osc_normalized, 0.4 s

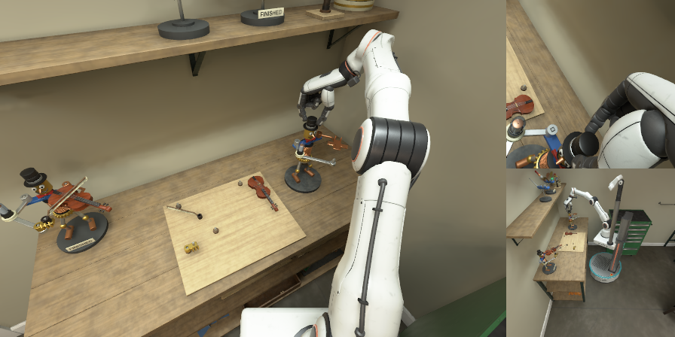R 768 -67 322, -2 -1 -100, 52 85 -2, 20, tips 22 37 177, 22 93 178, 10 63 98, -14 59 89, -31 57 80. Base. Head 0 45. Camera 24 156 803, 71 0 -71, 0 -100 0

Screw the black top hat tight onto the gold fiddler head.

[0.000, 0.000, 0.000, 0.000, 0.000, 0.000, 0.83, -0.150, 0.060, 0.000, 0.137, -0.063, 0.001, 0.000, 0.000, 0.000, 0.000, 0.000, 0.000, 0.000, 0.000, 0.000, 0.000, 0.000, 0.000, 0.000, 0.000]
